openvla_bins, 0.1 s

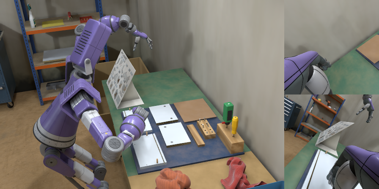R -39 158 1927, -5 67 74, -6 -75 66, 0, tips 21 44 80, 18 47 124, 6 43 75, -10 40 66. L 4 -311 2185, 6 87 49, -98 15 -14, 96, tips 15 12 123, 21 -106 124, 4 -106 125, -13 -107 122. Base. Camera 1999, -6 -87 -49

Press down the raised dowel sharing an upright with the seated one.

130 135 122 129 127 126 0 128 128 128 128 128 128 128 128 128 128 128 128 128 128 128 128 128 128 255 128 128 128 128 128 128 128 128 128 128 128 128 128 128 128
